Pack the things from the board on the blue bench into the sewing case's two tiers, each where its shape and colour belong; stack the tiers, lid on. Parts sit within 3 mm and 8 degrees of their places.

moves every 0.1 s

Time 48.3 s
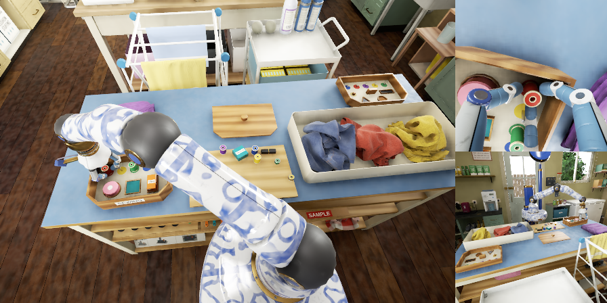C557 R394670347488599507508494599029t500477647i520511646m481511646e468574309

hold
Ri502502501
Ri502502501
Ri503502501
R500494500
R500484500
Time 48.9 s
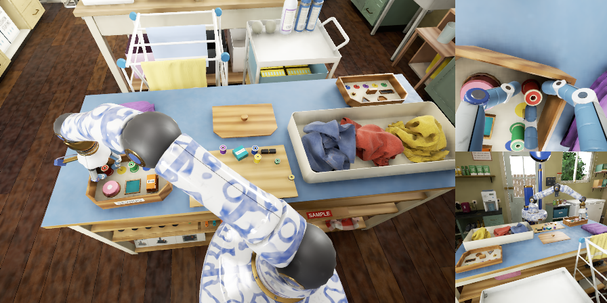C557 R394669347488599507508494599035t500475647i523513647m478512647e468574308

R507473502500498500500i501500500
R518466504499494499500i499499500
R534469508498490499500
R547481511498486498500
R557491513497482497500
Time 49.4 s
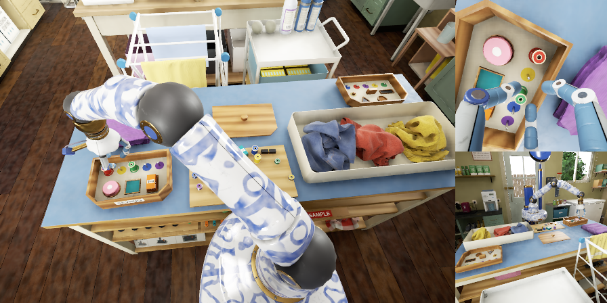C557 R410656351488599503492496600034t500475647i522513647m478512647e478560310

R560496514496480497500
R560498514496479496500
R561500514496477496500
R560500514496477495500
R560501514497476495500
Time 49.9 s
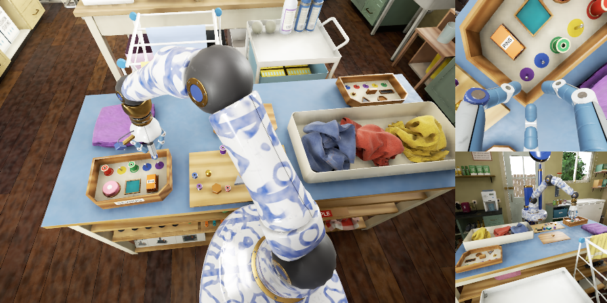C557 R441655357495600493454504589034t500475647i522513647m478512647e497550317

R560500514497476494500
R560500513498476494500
R560501513498476494500
R560501514499477494500
R560503514499479495500
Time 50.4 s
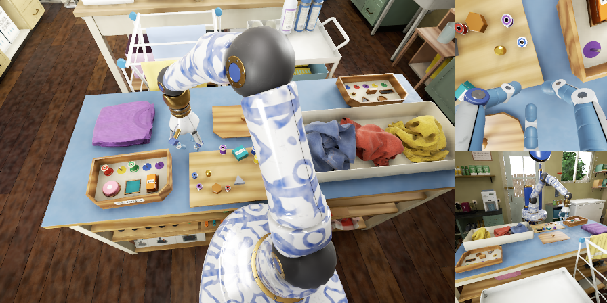C557 R472655364508599491423512562034t500475647i522513647m478512647e511546320

R559505513499480495500
R554509511500483495500
R543514509500487496500
R530517507500491497500
R517516504500494498500
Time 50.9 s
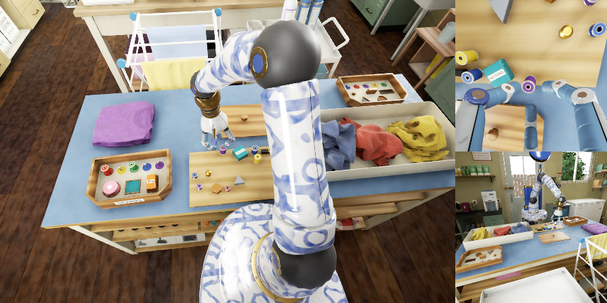C557 R494661368515599493411517542034t500475647i522513647m478512647e519545323

R506512501
R502505500501499499500
R500501500
hold
hold
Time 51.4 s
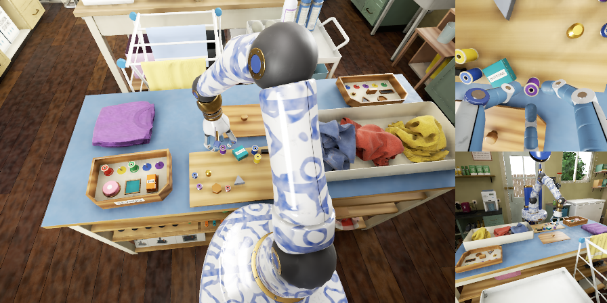C557 R495664368516598494410517540034t500475647i522513647m478512647e519546324

R501509502
R502517503
R502519502
R501515501
R500508500
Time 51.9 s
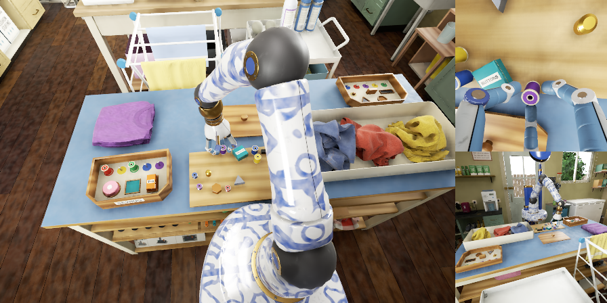C557 R496671369516598494410518540034t500475647i522513647m478512647e518550327

hold
R500500499
hold
Rt500503500i497499500m503499500
Rt500505500i495497500m504498500
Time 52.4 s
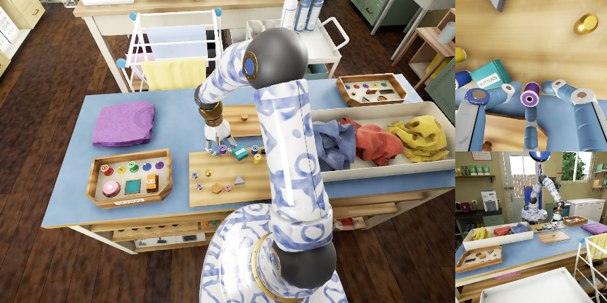C557 R496672369516598494410517540032t500477647i521512647m480512647e517550327

Rt500505500m504498500
Rt500505500i495497500m504497500
Rt500505500i495497500m504497500
Rt500505500i495497500m504497500
Rt500502499i497498499m503499499
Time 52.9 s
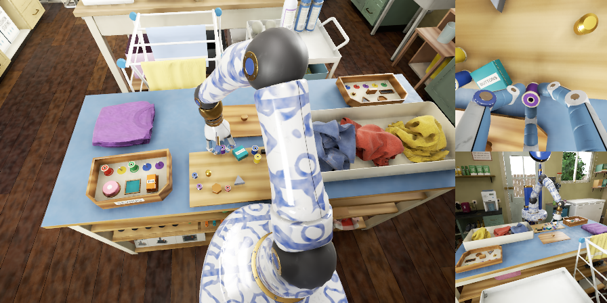C557 R496671369516598494410517540021t500483648i516509648m483509647e517550328

Rt500505497i493496496m507497496
Rt500508495i489494493m511494493
Rt500509496m511494494
Ri489494494
hold
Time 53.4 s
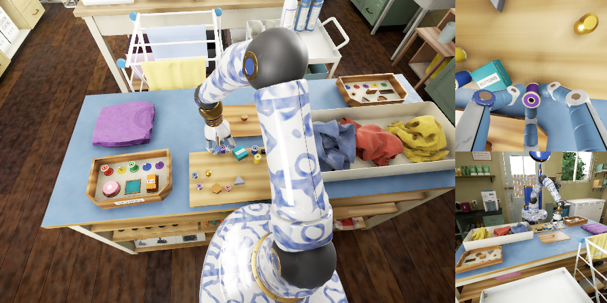C557 R496672369516598494410517540019t500484646i516509646m484509646e517550327

hold
R500489500
R499477500500498500500
R491464498500490501500
R481459495500481501500
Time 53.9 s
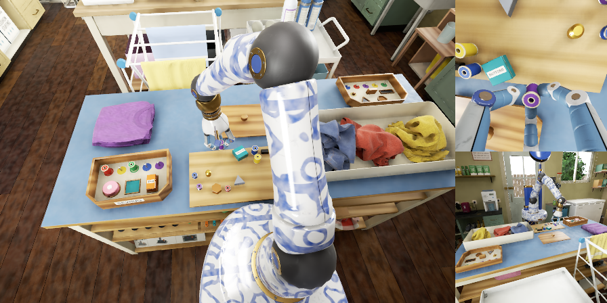C557 R495663369516599495408517535019t500484646i516509646m484509646e519546323

R465463490500473500500
R452475486500467500500
R444486485499462501500
R443493485499460501500
R442498484499460501500
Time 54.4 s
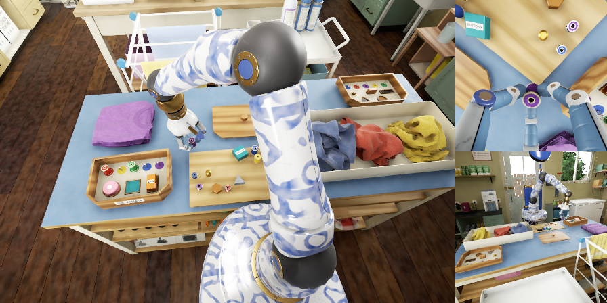C557 R468651362515599505406516470019t500484646i516509646m484509646e513543318

R441502484500461501500e480513508
R442505484500462501500
R446509485499466501500
R457517488499474501500
R470524492500482501500
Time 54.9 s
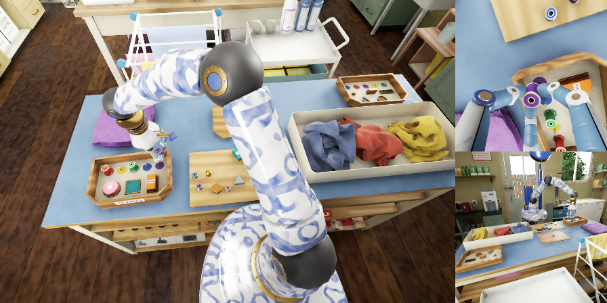C557 R441657355510599510438514423019t500484646i516509646m484509646e501552323

R485523496500491501500i489493494m511496495
R496516499500497501500
R501509500
hold
hold
hold
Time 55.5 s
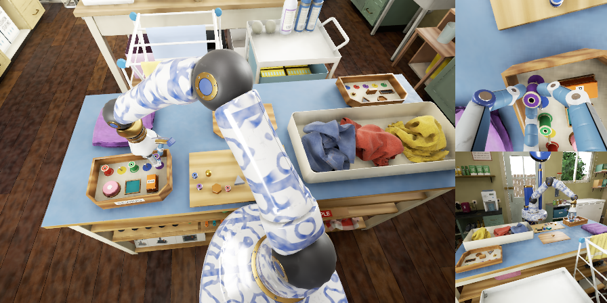C557 R439663355509599511443514419019t500484646i516509646m485509646e498557325

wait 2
R499501499
R499502498501500499500
R499503499
R500504499
R500505500
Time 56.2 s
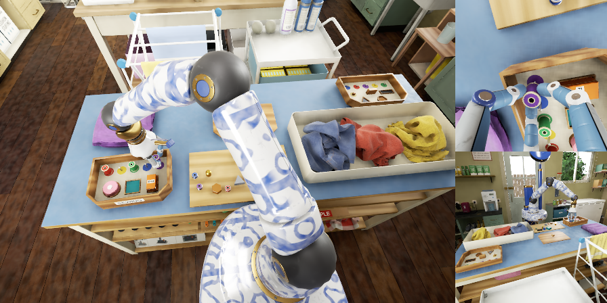C557 R438664354509599512443515419019t500484646i516509646m485509646e496557324

R500506500
R500506500
R501505500i488494494m510495495
R501505500
R500505500
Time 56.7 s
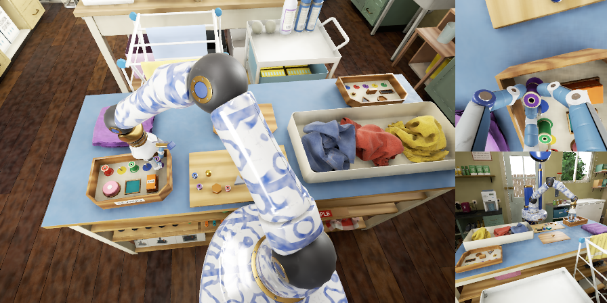C557 R438667354509599512443515419019t500484646i516509646m485509646e496559325

R500505500
R500505500
R500505500
R500505500
R500503500
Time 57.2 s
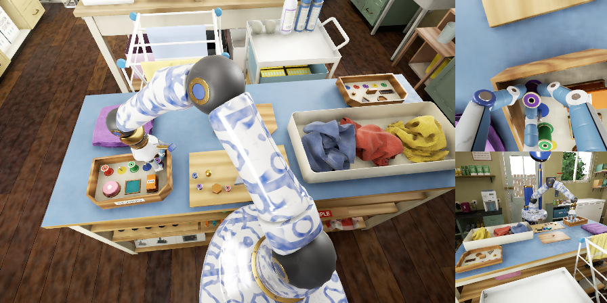C557 R438670354509599512443515419019t500484646i516509646m485509646e495560326

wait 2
Rt500505498i491495496m507496497
Rt500502499i497498499m503499499
Rt500499500i501500500m500501500
Rt500499500i501501500m499501500
Rt500498500i501501500m498501500
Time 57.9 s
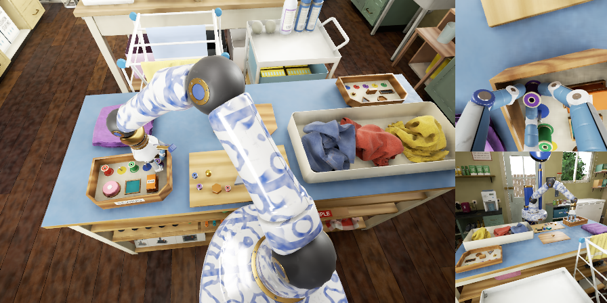C557 R438670354509599512443515419023t500482646i517510647m483510646e495560326

Rt500498500i502501500
Rt500497500i503502500m497501500
Rt500496500m498501500
Ri501501500
hold
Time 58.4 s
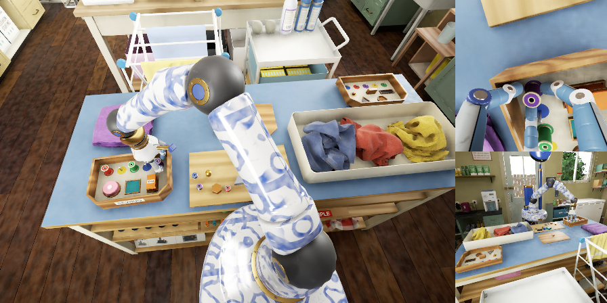C557 R438670354509599512443515419030t500477647i520512647m480512646e495560326

Rt500499500m499500500
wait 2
R500489500t500495500i505502500m495503500
R503477500500502500500t500489500i510505500m491506500
R514468502499509501500t500487500i512506500m488507500
R529467504499518501500
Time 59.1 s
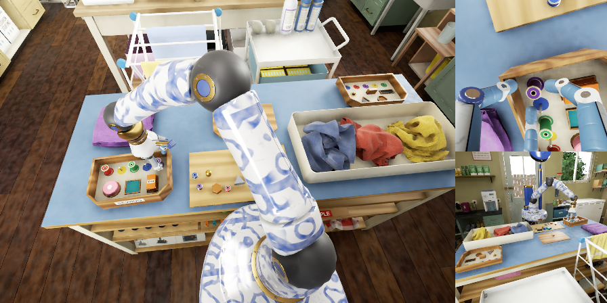C557 R440662355509599511439515422049t500467647i528516647m472516647e498555324

R545475508498529502500
R556487509498538502500m498501500
R560495510498543502500
R559498510498545502500
R557499509498545503500
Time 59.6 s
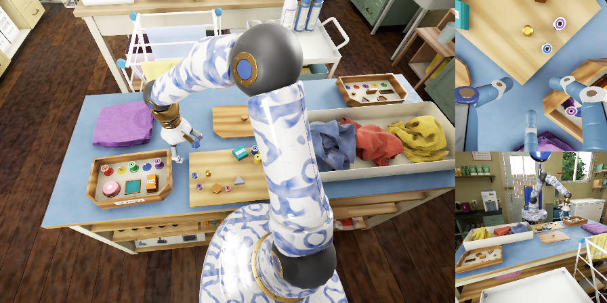C557 R467655359509600503403510476059t500463647i532518647m467519647e514543319

R556500509499545503500
R556501509500544503500
R557501509501545503500
R558504509501544503500
R558508509501542502500
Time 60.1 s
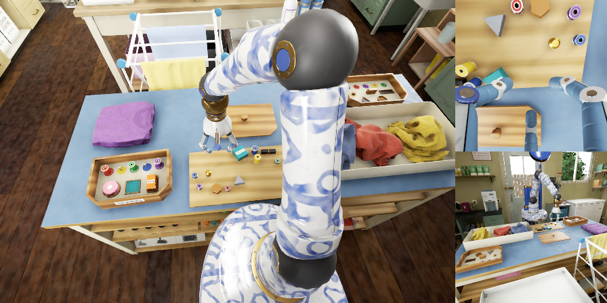C557 R496656363502600498416503553059t500463647i533518647m467519647e526537314

R550514508501534502500
R539519506502526501500
R522519503501516500500
R509516501501509500500
R502509500
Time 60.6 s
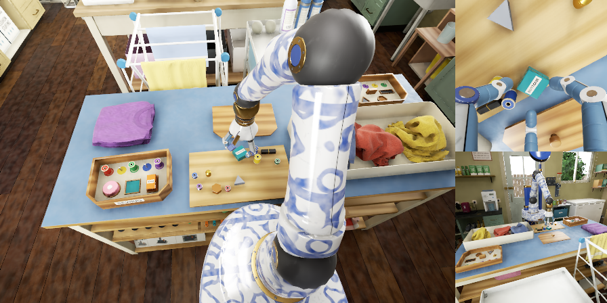C557 R513664365499600500445500584059t500463647i533518647m467519647e531539316

hold
R500500500
hold
R500501500
R500508499
R500516498
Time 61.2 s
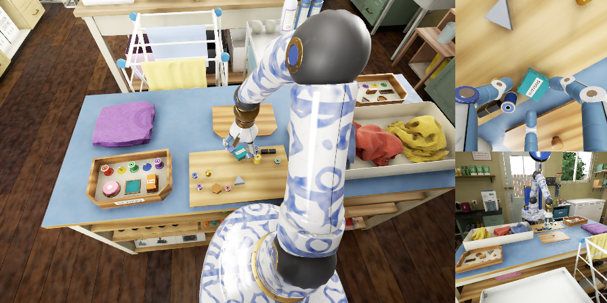C557 R513667365500600500445500584059t500463647i533518647m467519647e530540318

R500517499
R500514499
R500507500
hold
R500500500
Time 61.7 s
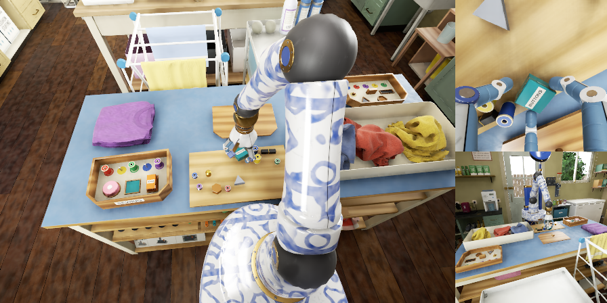C557 R513672364500600500445500584059t500463647i533518647m467519647e529542321

hold
Rt500509500i493496500m506497500
Rt500508501
Rt500508501i493496500m506497500
Rt500509500i492496499m506496500
Rt500508499i492497498m506497500
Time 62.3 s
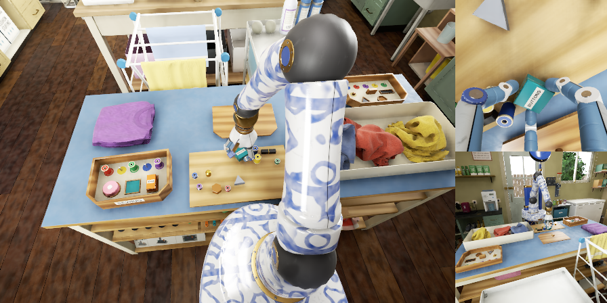C557 R513673364500600500445500584047t500472647i528515648m471516647e529542321

hold
Rt500506499m508498499
Rt500508498
Rt500510498
hold
hold
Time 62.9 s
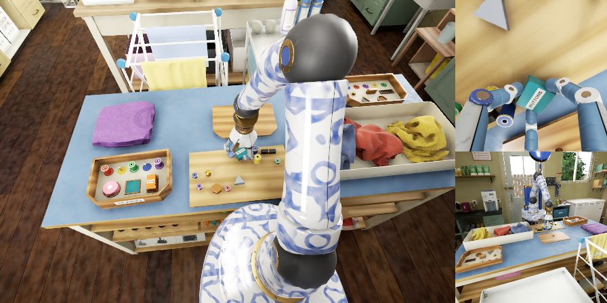C557 R513672364500600500445499584041t500480647i527516648m471517648e529542321

hold
R500489500
R499476500500499500500
R492462497500491500500
R482456494500482500500
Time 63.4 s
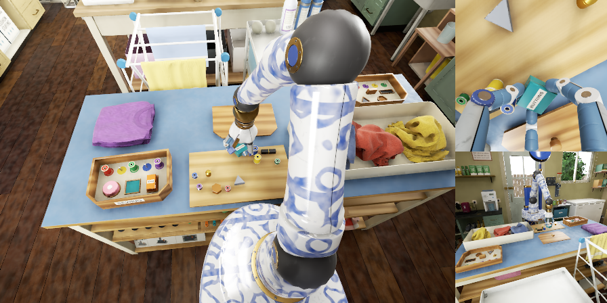C557 R512664364500600501441499581040t500481647i527516648m471518648e530538315

R466462488500471500500
R451474484500463500500
R444487483500458499500
R444494483500456500500
R447498482500456500500
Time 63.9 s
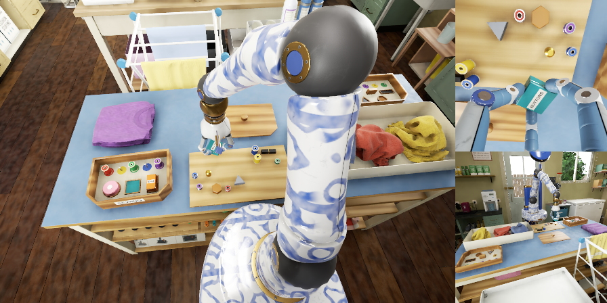C557 R489652357500600501404500529040t500481647i527516648m471518648e526534309

R449499482500456501500
R450500483500456501500
R451500484499455501500
R451500485500456501500
R451500484500456501500
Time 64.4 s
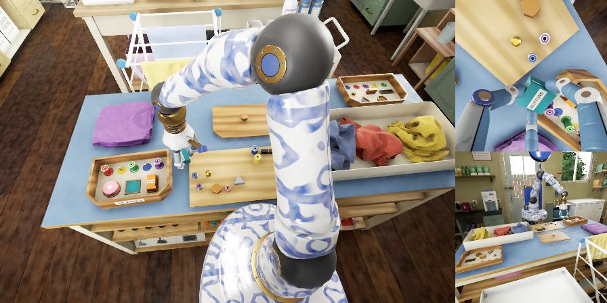C557 R463652349499600500413499451040t500481647i527516648m471518648e518539315

R450500483500455501500
R448500483500456501500
R446501483500456501500
R444503482500457501500
R443508481500459501500
